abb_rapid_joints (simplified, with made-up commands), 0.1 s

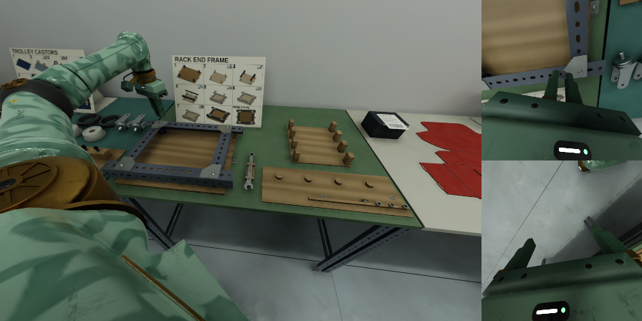R joints 41 122 -22 122 148 -99 47, 341 -457 208, 0 -1 -100, 0 100 -1, 110. L joints 98 90 -76 70 129 -121 34, 391 680 124, 1 -1 -100, -23 97 -1, 14. Torso joints 219. Base. Head 42 46. Camera 179 55 448, 51 47 -72, 67 -74 0
T_ROB_R: MoveAbsJ [40.8,121.6,-22.2,122.0,148.1,-99.1,46.9], v10, fine, tool0;
T_ROB_R: g_MoveTo 110.0;
T_ROB_L: MoveAbsJ [98.3,90.1,-76.5,69.7,129.1,-120.7,34.1], v10, fine, tool0;
T_ROB_L: g_MoveTo 14.3;
Set_torso [218.6];
Set_base [0.0,0.0,0.0];
Set_head [42.4,45.8];

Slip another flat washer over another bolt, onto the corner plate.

T_ROB_R: MoveAbsJ [40.7,121.6,-22.2,122.0,148.1,-99.1,46.9], v10, fine, tool0;
T_ROB_L: MoveAbsJ [97.7,87.0,-75.3,57.6,125.7,-119.4,24.2], v500, fine, tool0;
T_ROB_L: g_MoveTo 11.9;
Set_base [-0.2,0.1,0.0];
Set_head [42.2,45.8];
